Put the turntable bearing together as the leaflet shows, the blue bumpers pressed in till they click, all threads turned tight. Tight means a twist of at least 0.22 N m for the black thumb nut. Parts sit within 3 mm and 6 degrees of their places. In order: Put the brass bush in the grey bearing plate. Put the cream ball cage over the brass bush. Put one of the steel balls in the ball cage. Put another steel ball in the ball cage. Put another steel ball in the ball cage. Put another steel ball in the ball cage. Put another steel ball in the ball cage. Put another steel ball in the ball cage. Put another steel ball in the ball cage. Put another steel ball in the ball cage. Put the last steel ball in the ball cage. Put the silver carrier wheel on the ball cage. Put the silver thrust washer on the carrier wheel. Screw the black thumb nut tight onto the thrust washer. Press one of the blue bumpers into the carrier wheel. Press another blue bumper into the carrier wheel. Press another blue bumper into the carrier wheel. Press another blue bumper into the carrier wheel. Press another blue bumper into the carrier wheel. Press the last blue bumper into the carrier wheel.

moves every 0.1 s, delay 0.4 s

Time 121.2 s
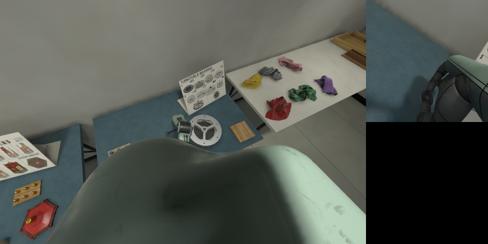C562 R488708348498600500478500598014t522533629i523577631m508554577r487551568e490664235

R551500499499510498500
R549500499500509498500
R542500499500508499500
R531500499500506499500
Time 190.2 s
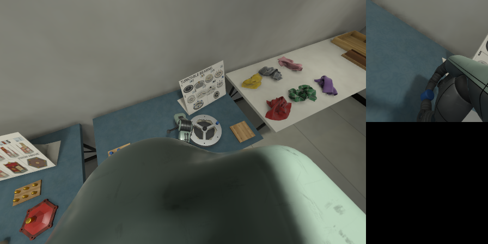C562 R491710353499600500481500598006t522538628i525572630m508553576r487551568e490664238

R548498521500506499500
R548498521500506499500
R545499519500505499500
R540499516500505499500
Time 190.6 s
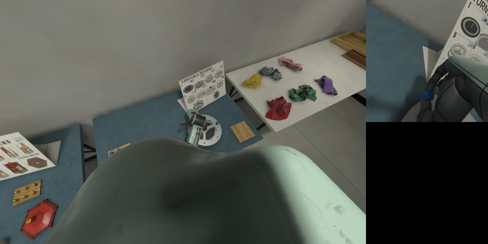C562 R512710362499600500490500599006t522538628i525572630m508553576r487551568e493664250

R531498513500504499500
R522498509501503499500
R513499506
R505500502500501499500
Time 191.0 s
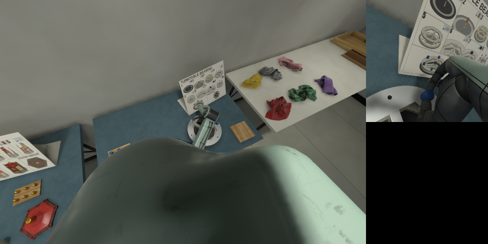C562 R533709371499600500498500600006t522538628i525572630m508553576r487551568e500662263

hold
hold
hold
R499501500501500499500
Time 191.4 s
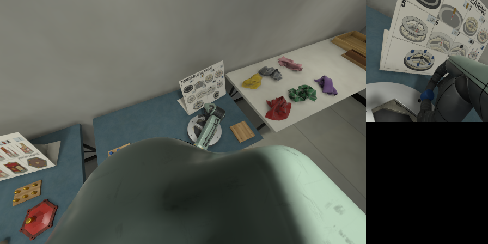C562 R542709375499600500502500600006t522538628i525572630m508553576r487551568e505660269

R499503500502500499500
R498505500502500500500
R499505500
R500505500
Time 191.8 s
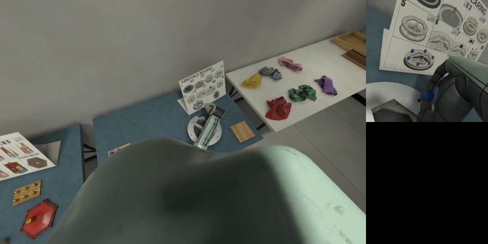C562 R542709374500600500502500600006t522538628i525572630m508553576r487551568e505660269

R500505500
R500506500
R500506500
R501505499
